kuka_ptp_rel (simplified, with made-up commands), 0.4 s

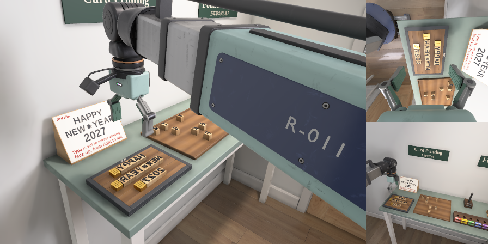R joints 60 95 66 66 0 -95 -105, 342 -512 161, 0 0 -100, 71 -71 0, 96. Torso joints 665. Base. Camera 294 6 434, -12 -89 -44, -99 11 5

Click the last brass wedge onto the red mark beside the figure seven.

GRIP(96.0)
